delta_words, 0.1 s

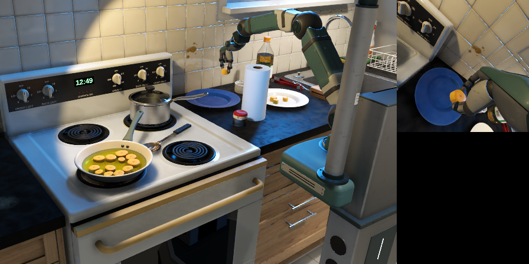R 145 531 1841, 1 100 1, -49 -1 87, 16, tips 15 25 125, 15 70 125, 6 43 65. Base. Camera 725, 2 42 91, 100 -4 0

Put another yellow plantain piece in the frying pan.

R left 31 near 49 ccw 4 close 15t500506499i501493499m500500500 B500500500
